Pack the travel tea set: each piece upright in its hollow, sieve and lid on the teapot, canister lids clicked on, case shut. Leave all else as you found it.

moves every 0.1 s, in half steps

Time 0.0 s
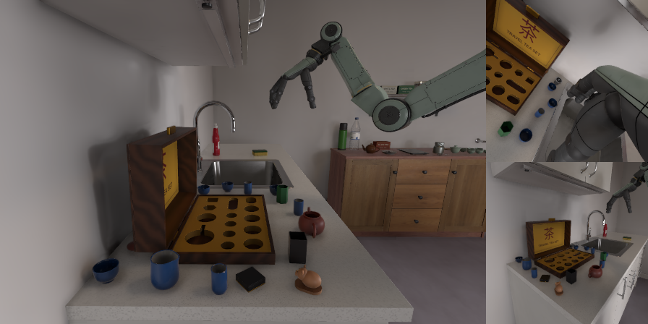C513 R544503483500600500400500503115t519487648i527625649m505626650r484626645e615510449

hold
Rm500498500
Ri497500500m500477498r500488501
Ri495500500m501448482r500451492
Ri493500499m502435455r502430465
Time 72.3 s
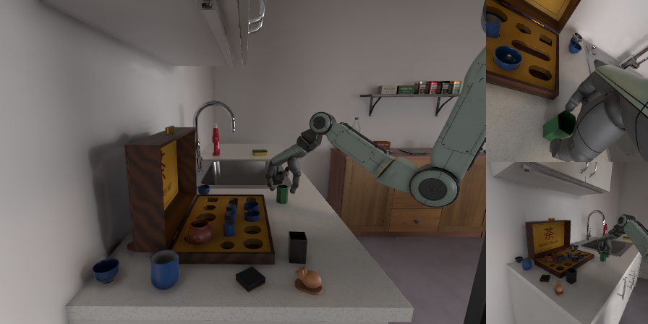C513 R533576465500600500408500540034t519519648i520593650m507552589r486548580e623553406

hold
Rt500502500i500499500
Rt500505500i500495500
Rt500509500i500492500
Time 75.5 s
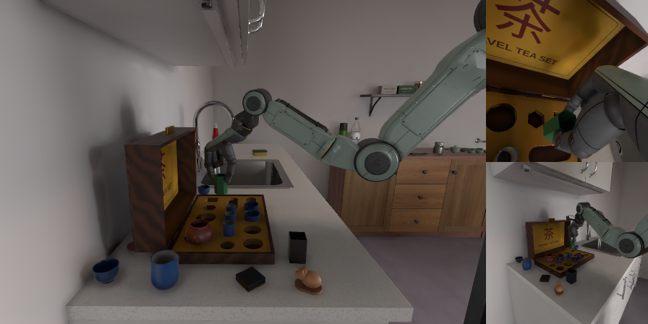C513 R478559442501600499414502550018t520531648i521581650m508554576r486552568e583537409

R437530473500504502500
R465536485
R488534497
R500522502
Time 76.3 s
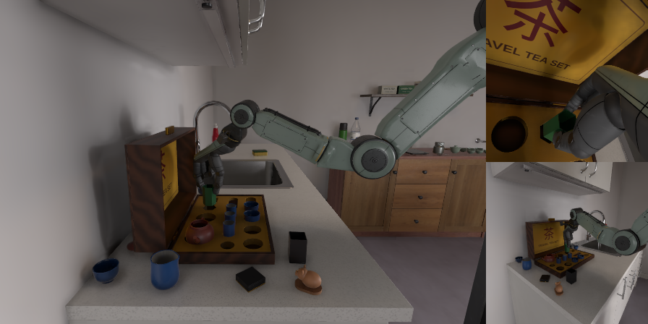C513 R471566439500600499414501552018t520531648i521581650m508554576r486552568e579534408

R500516502498502500500
R500518500
R498516500
R500518500
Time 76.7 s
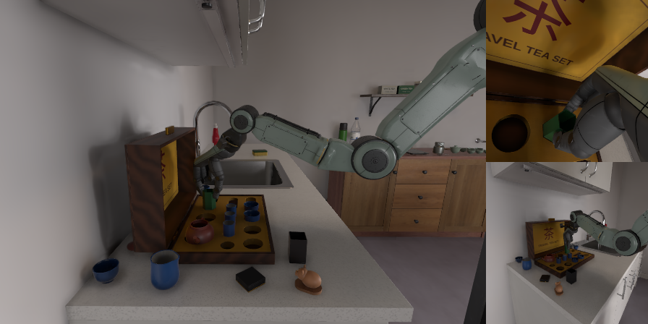C513 R471570439500600498415501553018t520531648i521581650m508554576r486552568e580535408

R500520500t502514497
R500518500
R500512500
R502508500
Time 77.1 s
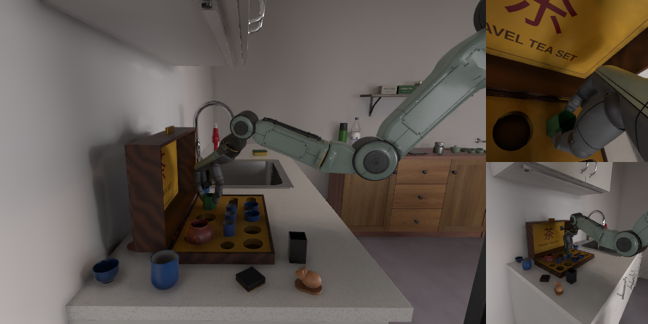C513 R471574439500600498415501552018t520531648i521581650m508554576r486552568e580535407

hold
R500502500
hold
Rt501511498i501490498
Rt500504499i500496499
Rt500499500i500501500
hold
Rt500499500i500501500
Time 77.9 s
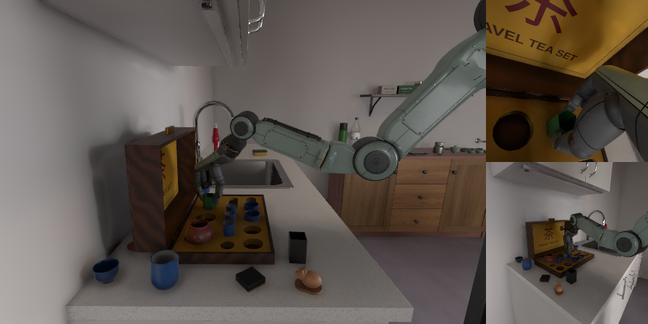C513 R471574439500600498415501553021t520529648i520583650m508554576r486552568e580535407

Rt500499500i500501500
Rt500497500i500503500
Rt500493500i500507500m500499504r500498503
Rt500495500i500506500m500500507r500499506
Ri499503500m500500507r500499506
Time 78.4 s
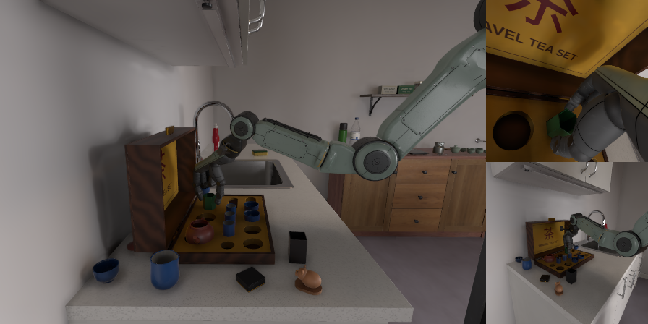C513 R471574439500600498415501553029t520523648i520589650m508554581r486551572e580536407

R500496500m500500507r500499507
R500478500m500499506r500499505
R500462500t500498500i500502500m500499505r500498505
R504458502t500495500i500505500
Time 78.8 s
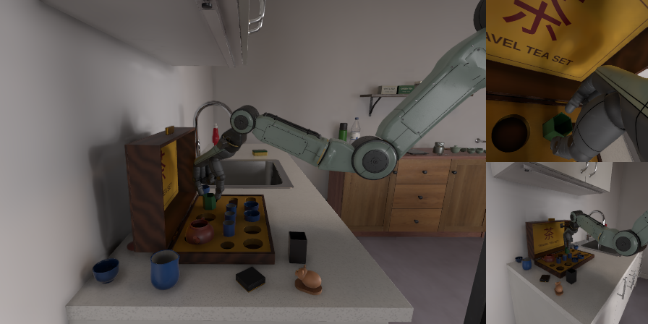C513 R471569439500600498415501553030t520522648i519590650m508553588r486549579e580535408

R511466507500502500500t500492500i500508500
R534480523500506500500t500492500i500507500m500500501
R558496539500510498500t500495500
R567504554502514498500
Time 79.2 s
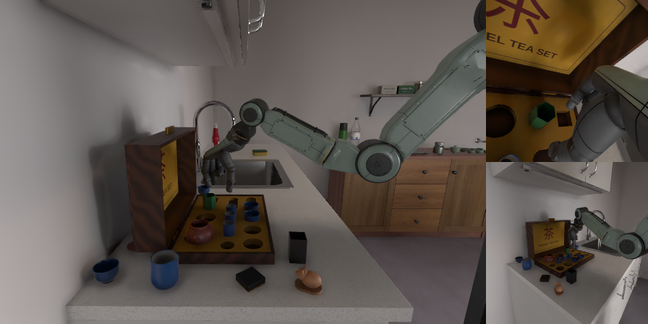C513 R480565445500600498418501557042t519514648i519598650m508553589r486548579e583537409

R556506567502518500500
R516506575500516500500
R473506579500512500500
R444506575502510498500
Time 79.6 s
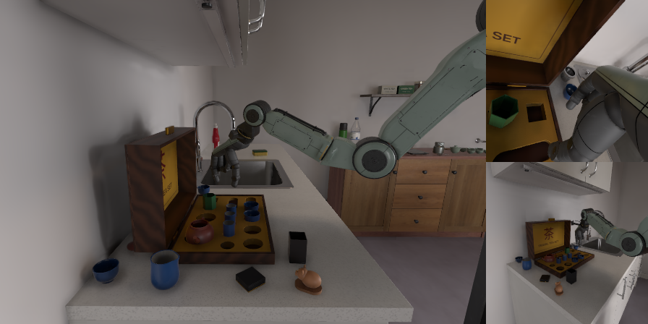C513 R481567462500600499425501566042t520514648i519598650m508553589r486548579e584536414

R434504570502510500500
R435500564502508502500
R441500559502508502500
R446500551502506502500
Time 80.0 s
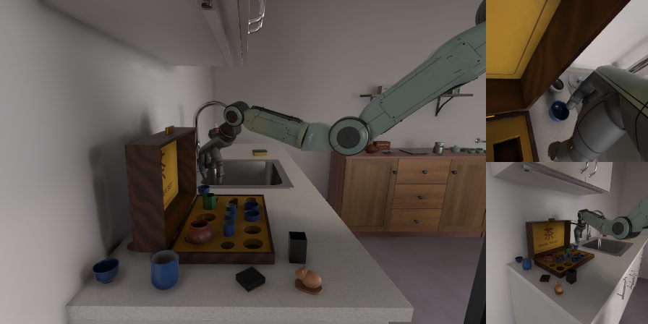C513 R467567476501600499429501571042t520514648i519598650m508553589r486548579e571523423

R452502544502506502500
R457506540502506502500
R472514526
R487522511
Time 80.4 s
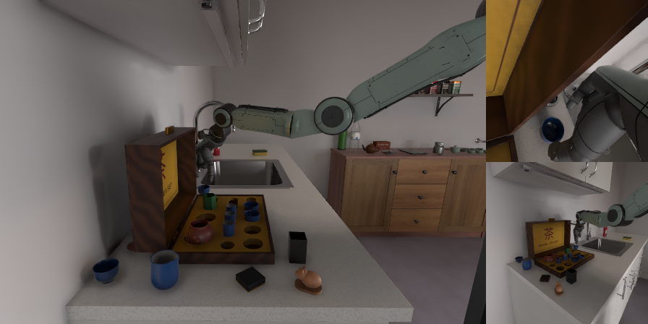C513 R460570484501600499431501573042t520514648i519598650m508553589r486548579e562510428

R496518502
hold
R498500498
hold
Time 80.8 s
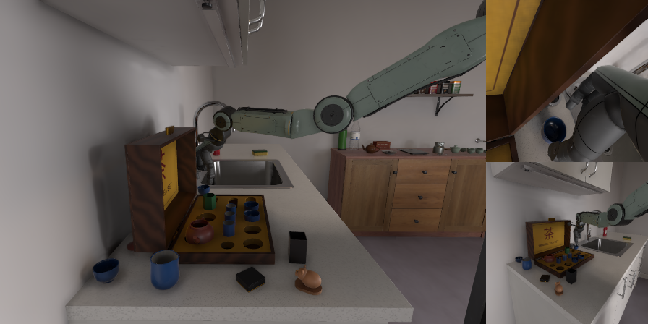C513 R460571484500600500431500573042t520514648i519598650m508553589r486548579e562509429

hold
R502510500
R502522500
R502528500
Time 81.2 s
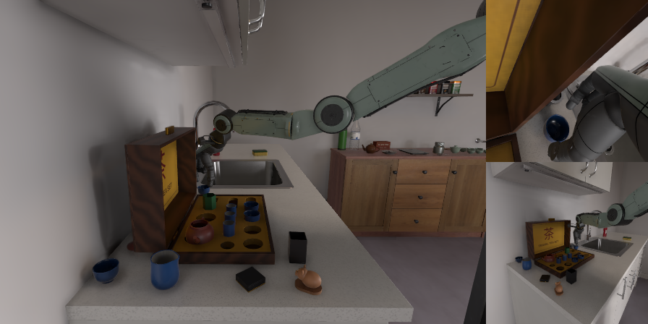C513 R460575484500600500431500573042t520514648i519598650m508553589r486548579e562509429

R500528502
R500526500
R502520500
hold
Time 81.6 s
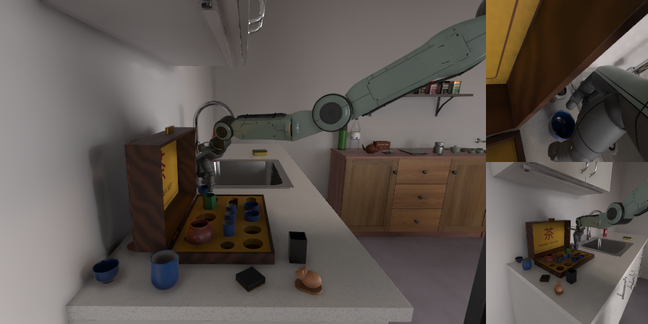C513 R460580484500600500431500573042t520514648i519598650m508553589r486548579e561508429

R500504500
Rt500503500i500499500
Rt500506500i500495500
Rt500510500i500492500
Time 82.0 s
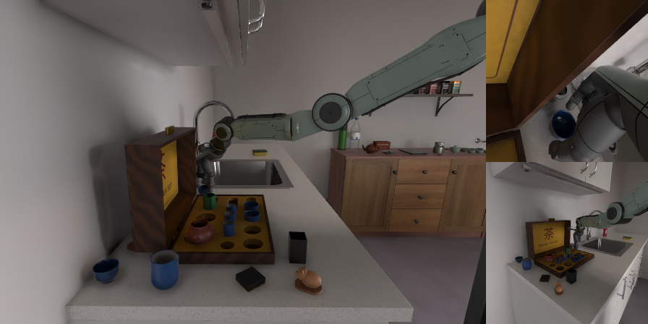C513 R460580484500600500431500573037t519518648i519595650m508553589r486548579e561507429

Rt500511500i500489500
Rt500510500i501489500
Rt500509500i501489500
Rt500498500i500498500
Rt501503499i501494499m500500498r500500499
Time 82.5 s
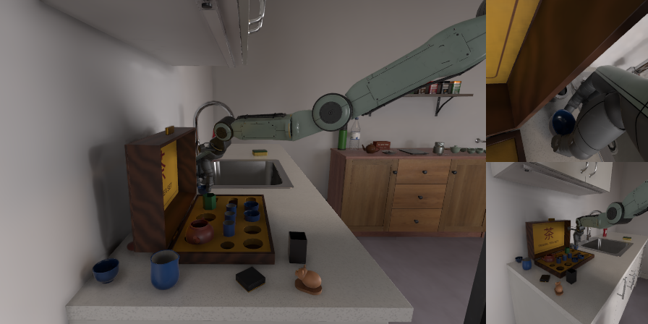C513 R460580484500600500431500573026t519524649i520587651m508553589r486548579e561507429

Rt501509498i501490498m500499496r500500496
Rt501512498i501489498
Rt501514497i501487497m500500496r500500496
Rm500500496r500500497
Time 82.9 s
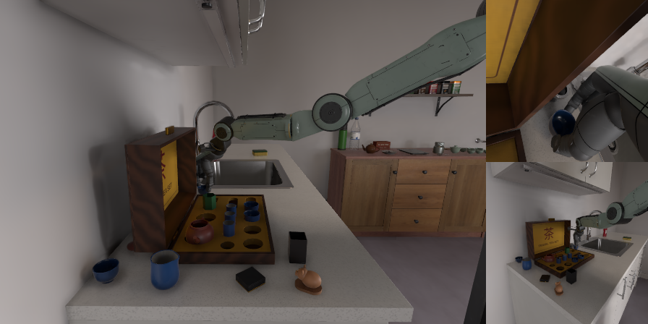C513 R460580484500600500431500573024t520526648i520585650m508552585r486548575e561507429

Rm500500496r500500497
Rm500500496r500501497
Rm500500496r500501497
R500496500
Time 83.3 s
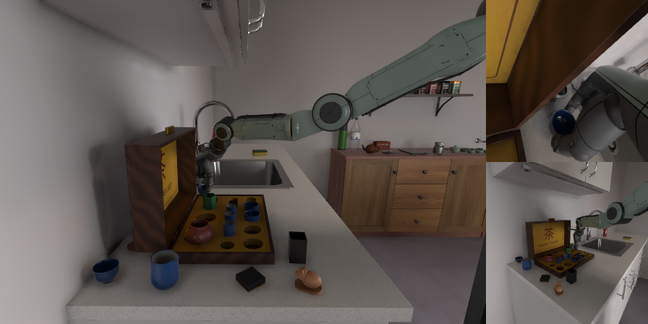C513 R460580484500600500431500573024t520526648i520585650m508552579r486549571e561507429

R500482500t500513498m500500497r500501497
R502466498
R507452491m500501498r500501498
R515442483500502500500
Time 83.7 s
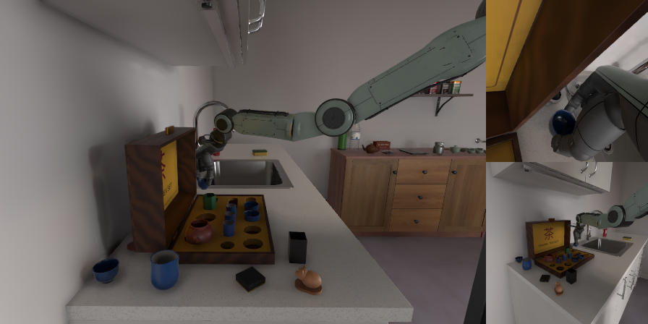C513 R461571483499600500432500573024t520526648i520585650m508553577r486550569e563511428

R522444472m500502499r500502499
R532464457500504498500
R542482446500506498500
R549492436498506498500
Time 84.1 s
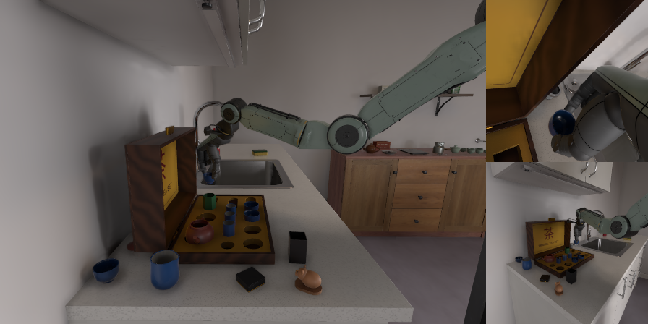C513 R468564473499600500434499575025t520526648i520585650m508554576r486552568e569522422

R556494427498506498500
R561494420500506498500
R563492418500506498500
R563494414498508498500
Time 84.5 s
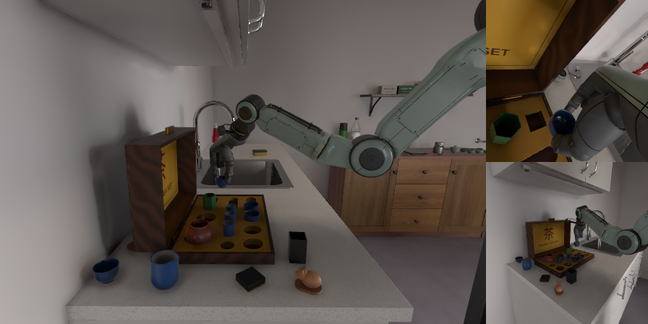C513 R482562455499600500438499578025t520526648i520585650m508554576r486552568e580535411

R559496413498508496500
R555496411498508496500
R550496407498508498500
R546500404498510498500
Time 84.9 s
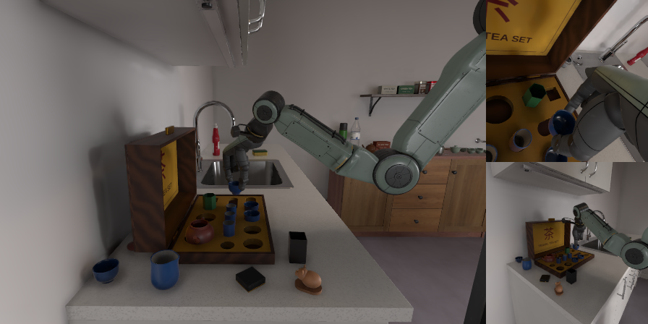C513 R494561435499600499443500582025t520526648i520585650m508554576r486552568e590542402

R540500402500510496500
R533502399500510496500
R529504397498510498500
R524512404498510498500
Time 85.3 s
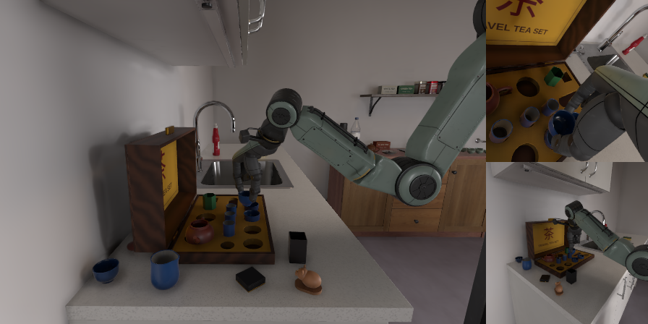C513 R501562413499600499449500586025t520526648i520585650m508554576r486552568e596546392

R521528418498508498500
R515538440498506498500
R508540471
R501532492
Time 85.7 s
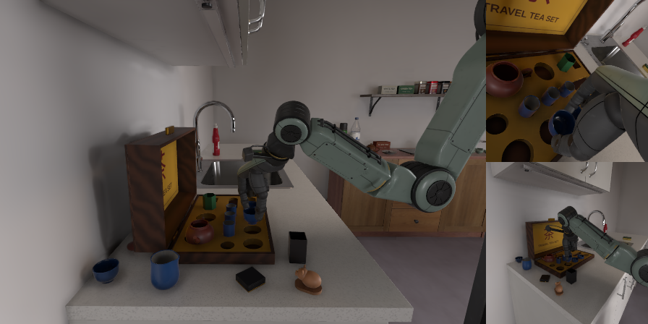C513 R504569403500600499453501588025t520526648i520585650m508554576r486552568e600547388

hold
R500502500
hold
hold
